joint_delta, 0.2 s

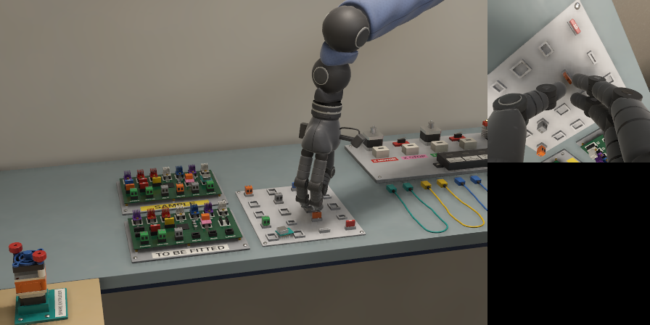R joints 116 39 -114 119 -67 12 75, 678 -140 50, 5 12 -99, -8 99 11, 6, tips 0 -15 176, 15 13 178, -15 14 178. Torso joints 524. Base. Camera 6 1234 774, 48 -79 -39, -85 -52 -1

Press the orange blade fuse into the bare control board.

R492499496500505490504501t500500501i500500500m500500500 B500500500
